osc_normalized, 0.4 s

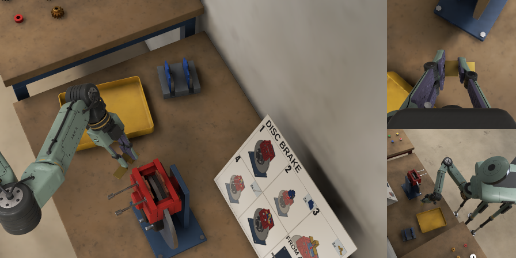R 640 6 86, 43 -25 -87, -49 -87 0, 21. Base. Camera 857 -844 1722, -2 51 -86, 100 6 2

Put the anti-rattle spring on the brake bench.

[-0.004, -0.001, -0.219, -0.003, -0.002, -0.020, 0.83, 0.000, 0.000, 0.000]
